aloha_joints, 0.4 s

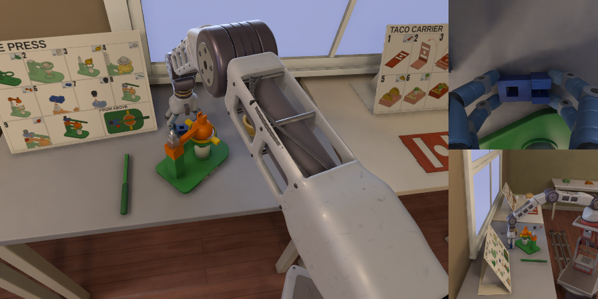R joints 46 76 53 0 51 96, 681 -530 867, 0 0 -100, -78 -62 0, 61, tips 19 -38 146, 18 39 147, -18 39 147, -18 -38 146. Torso joints 577. Base. Camera 351 78 1565, 18 -62 -76, -93 -35 6
[0.799, 1.324, 0.926, -0.002, 0.893, 1.670, 0.48, 0.019, -0.038, 0.146, 0.018, 0.039, 0.147, -0.018, 0.039, 0.147, -0.018, -0.038, 0.146, 0.577, 0.000, 0.000, 0.000]

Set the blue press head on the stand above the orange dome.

[0.785, 1.201, 1.030, -0.002, 0.911, 1.633, 0.36, 0.018, -0.028, 0.145, 0.018, 0.025, 0.145, -0.018, 0.025, 0.145, -0.018, -0.024, 0.145, 0.577, 0.000, 0.000, 0.000]
